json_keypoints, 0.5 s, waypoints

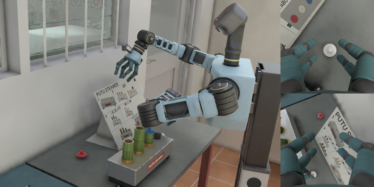R 542 -136 347, 37 45 -82, 77 -64 0, 45, tips 19 -31 131, 19 31 130, -19 31 131, -19 -31 131. L 336 -211 112, 21 -54 -81, -93 -37 0, 42, tips 19 29 131, 19 -29 131, -19 -29 131, -19 29 131. Base. Camera 119 1395 826, 20 -92 -33, -97 -23 7
{"right": {"points": [497.9, -189.8, 445.1, 516.6, -115.5, 347.1, 567.0, -157.2, 346.9], "thumb": [18.9, -31.0, 130.8], "index": [18.6, 30.6, 130.5], "middle": [-18.6, 30.9, 131.1], "ring": [-18.6, -31.1, 130.9]}, "left": {"points": [310.5, -146.2, 209.8, 307.3, -222.7, 112.3, 364.7, -200.1, 112.2], "thumb": [18.6, 29.1, 131.2], "index": [18.6, -28.8, 131.0], "middle": [-18.6, -29.0, 130.9], "ring": [-18.6, 29.1, 131.0]}, "base": [0.0, 0.0, 0.000]}

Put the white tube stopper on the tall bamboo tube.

{"right": {"points": [497.8, -189.4, 445.0, 516.4, -114.8, 347.2, 567.1, -156.8, 347.0], "thumb": [19.0, -31.7, 130.6], "index": [18.6, 30.5, 130.5], "middle": [-18.6, 30.7, 131.1], "ring": [-18.6, -30.8, 130.9]}, "left": {"points": [304.0, -171.2, 194.5, 304.4, -249.1, 98.2, 360.9, -224.7, 98.4], "thumb": [18.6, 29.1, 130.5], "index": [18.6, -28.9, 130.9], "middle": [-18.6, -28.4, 131.0], "ring": [-18.6, 29.4, 130.9]}, "base": [0.0, 0.0, -0.001]}
